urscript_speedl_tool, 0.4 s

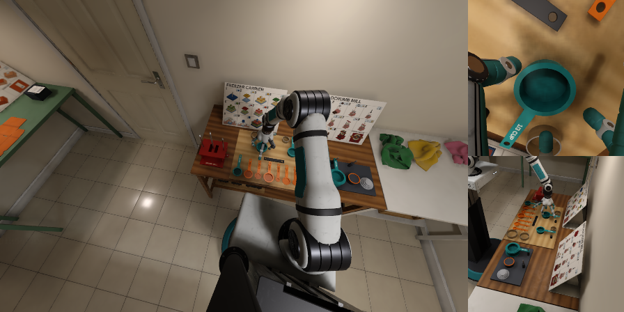R 194 898 565, 0 100 0, -84 0 54, 91, tips 0 -54 146, 113 -37 129, 32 43 147, -31 43 147, -113 -37 129. Base. Camera 963, 0 88 47, 100 0 0

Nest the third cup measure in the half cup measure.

speedl(in_tool([0.000, -0.001, 0.015, 0.00, -0.01, 0.00]), a=5)
rq_move(108)
set_thumb([0.000, 0.000, 0.000])
set_index([0.000, 0.000, 0.000])
set_middle([0.000, 0.000, 0.000])
set_ring([0.000, 0.000, 0.000])
set_little([0.000, 0.000, 0.000])
set_base([0.000, 0.000, 0.000])
